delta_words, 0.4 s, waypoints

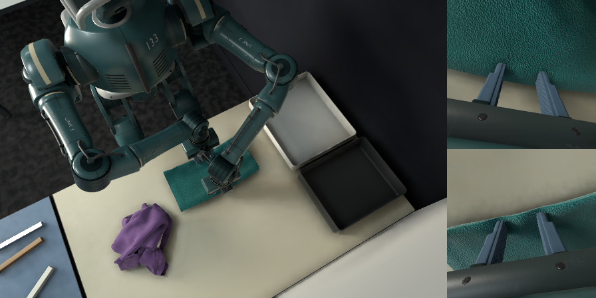R -91 1022 416, 4 100 -8, 88 0 47, 42. L -34 1023 312, -5 100 7, 89 1 47, 43. Base. Camera 1807, -2 92 40, 100 2 0

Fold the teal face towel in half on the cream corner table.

R down 4 L left 1 down 4 away 1 B500500500
